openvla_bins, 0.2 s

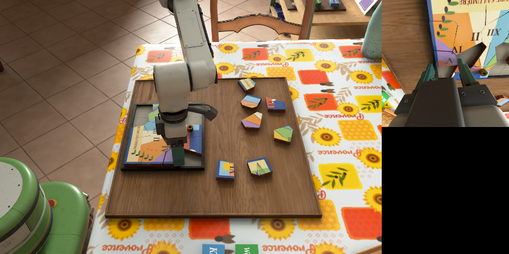R -34 63 984, 5 74 68, -11 -67 74, 60. Base. Camera 759, -4 -74 -68

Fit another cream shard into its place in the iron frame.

152 129 116 129 144 142 162 128 128 128
